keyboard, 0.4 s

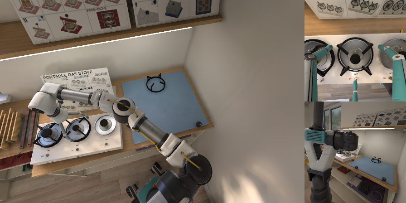R -483 837 298, 0 100 0, 93 0 -36, 168, tips 0 -90 199, 79 45 199, -78 45 199. Base. Head -39 60. Camera 1765, 0 87 49, 100 0 0

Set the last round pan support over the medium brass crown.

> d61 r27 w23 q1 x1
